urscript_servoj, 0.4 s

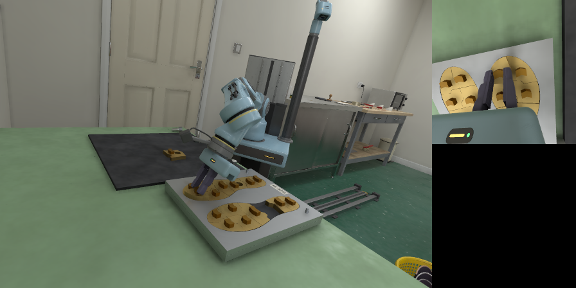R joints 6 75 49 34 -95 79 -140, 849 8 56, 38 -28 -88, -60 -80 0, 17. Torso joints 402. Camera 1356 172 336, -92 -25 -31, -31 94 17
servoj([0.1092, 1.3116, 0.8542, 0.5870, -1.6586, 1.3850, -2.4399])
rq_move(193)
set_torso([0.402])

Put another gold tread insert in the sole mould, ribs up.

servoj([0.1104, 1.3248, 0.8523, 0.5903, -1.6558, 1.3714, -2.4285])
rq_move(255)
